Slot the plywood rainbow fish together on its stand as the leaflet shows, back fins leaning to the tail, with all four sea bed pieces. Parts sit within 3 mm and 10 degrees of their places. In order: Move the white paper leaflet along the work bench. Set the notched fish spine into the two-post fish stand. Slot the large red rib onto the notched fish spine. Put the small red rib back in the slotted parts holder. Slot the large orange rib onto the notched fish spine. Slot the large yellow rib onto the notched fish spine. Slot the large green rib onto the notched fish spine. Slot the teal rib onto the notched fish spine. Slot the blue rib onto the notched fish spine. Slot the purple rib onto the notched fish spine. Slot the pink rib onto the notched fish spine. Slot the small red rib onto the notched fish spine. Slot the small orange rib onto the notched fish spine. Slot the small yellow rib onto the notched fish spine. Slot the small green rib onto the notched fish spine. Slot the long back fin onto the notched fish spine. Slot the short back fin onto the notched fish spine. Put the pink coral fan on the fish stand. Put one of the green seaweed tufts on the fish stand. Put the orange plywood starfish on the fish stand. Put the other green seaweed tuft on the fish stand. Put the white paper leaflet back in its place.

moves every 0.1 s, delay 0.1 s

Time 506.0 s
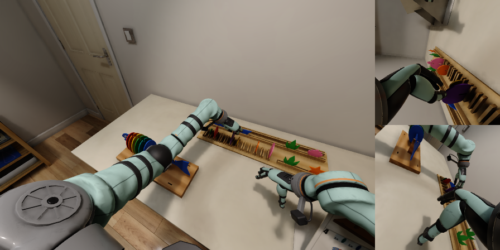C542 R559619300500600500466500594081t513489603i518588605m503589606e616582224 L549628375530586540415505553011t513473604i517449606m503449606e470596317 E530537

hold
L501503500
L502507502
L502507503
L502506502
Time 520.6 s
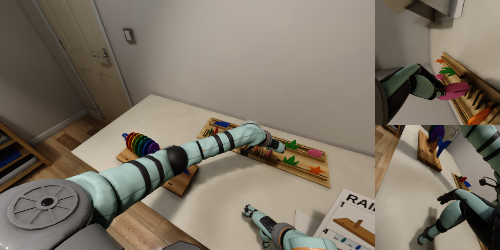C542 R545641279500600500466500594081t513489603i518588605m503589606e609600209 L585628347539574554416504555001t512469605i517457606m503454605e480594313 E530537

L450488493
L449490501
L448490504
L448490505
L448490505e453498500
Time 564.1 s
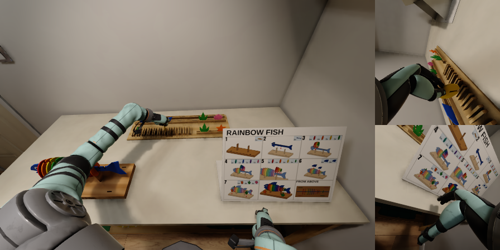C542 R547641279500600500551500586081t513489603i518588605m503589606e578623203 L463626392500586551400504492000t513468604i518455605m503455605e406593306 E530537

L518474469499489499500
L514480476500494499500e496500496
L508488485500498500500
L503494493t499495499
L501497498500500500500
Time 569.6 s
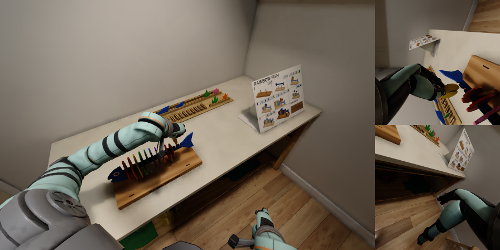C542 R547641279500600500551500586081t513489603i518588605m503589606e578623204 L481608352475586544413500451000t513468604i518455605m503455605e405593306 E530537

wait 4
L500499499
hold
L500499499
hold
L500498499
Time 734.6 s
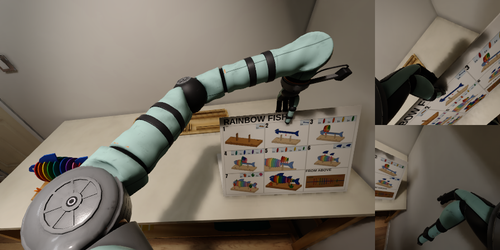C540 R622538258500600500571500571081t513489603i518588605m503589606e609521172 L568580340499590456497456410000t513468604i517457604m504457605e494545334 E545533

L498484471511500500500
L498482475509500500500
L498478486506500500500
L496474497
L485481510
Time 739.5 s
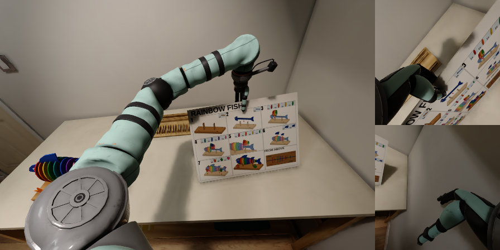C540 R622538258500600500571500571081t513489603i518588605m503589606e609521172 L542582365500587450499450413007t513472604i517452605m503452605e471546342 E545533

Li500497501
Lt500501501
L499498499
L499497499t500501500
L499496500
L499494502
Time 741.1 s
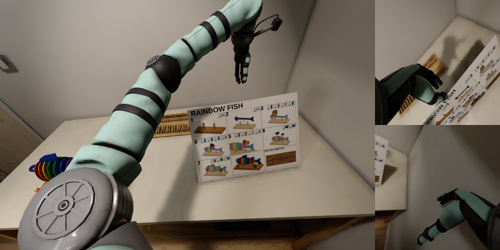C540 R622538258500600500571500571081t513489603i518588605m503589606e609521172 L542555372500587450499450413018t513476604i517445606m503445605e480530338 E545533

L499492498
hold
hold
hold
L498498499
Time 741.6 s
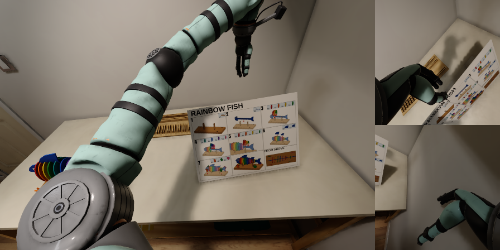C540 R622538258500600500571500571081t513489603i518588605m503589606e609521172 L542550371500587450499450413018t513476604i517445606m503445605e481527336 E545533

hold
hold
hold
hold
hold
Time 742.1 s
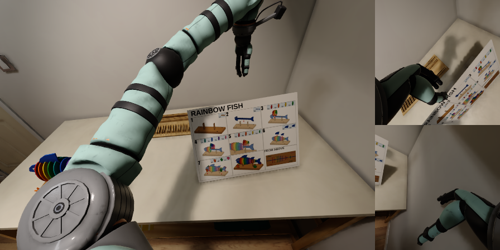C540 R622538258500600500571500571081t513489603i518588605m503589606e609521172 L542550372500587450499450413018t513476604i517445606m503445605e482527336 E545533

hold
hold
hold
hold
hold
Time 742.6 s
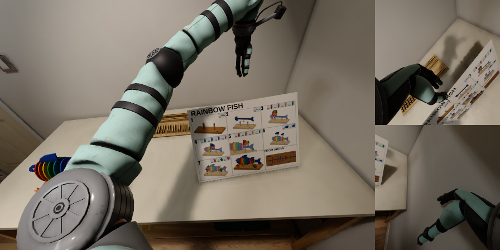C540 R622538258500600500571500571081t513489603i518588605m503589606e609521172 L542550372500587450499450413018t513476604i517445606m503445605e482527336 E545533

done
